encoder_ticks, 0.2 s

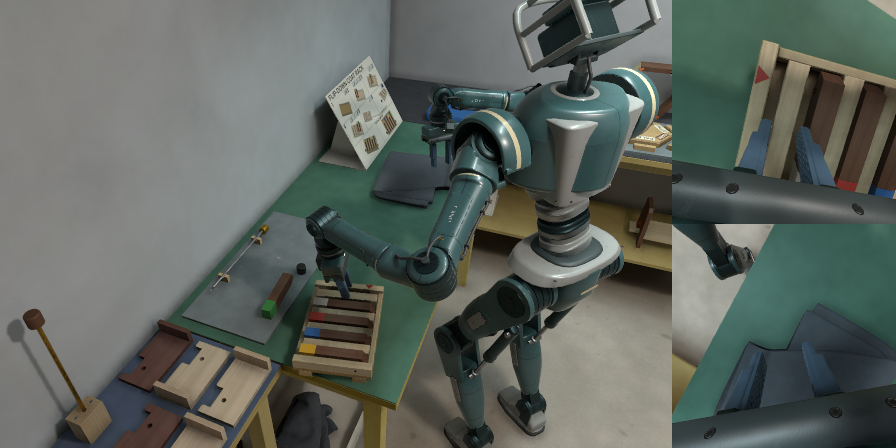R joints 67 10 -71 83 -104 103 -102, 428 8 141, -19 3 -98, 14 99 0, 40. L joints -56 49 51 110 -105 98 -141, 155 520 74, -15 -19 -97, -78 62 0, 29. Torso joints 421. Base. Camera -663 980 989, 70 -38 -60, -50 -87 -3
2805,2163,1235,2998,863,3219,885,40,1407,2610,2633,3297,851,3160,446,29,421,0,0,2048

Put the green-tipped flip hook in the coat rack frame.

2806,2162,1235,2997,863,3219,885,40,1436,2630,2660,3271,868,3179,547,29,421,0,0,2048
